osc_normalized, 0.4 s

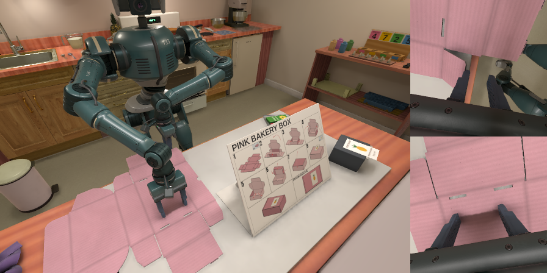R 628 -199 829, 23 0 -97, -1 -100 0, 70. L 364 -94 868, 0 0 -100, -100 3 0, 33. Base. Camera 1007 -310 1426, -66 42 -61, 55 84 -1

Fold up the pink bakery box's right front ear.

[0.000, 0.000, 0.000, 0.000, 0.000, 0.000, -0.27, 0.332, -0.007, 0.058, 0.000, 0.000, 0.000, 0.39, 0.000, 0.000, 0.000]
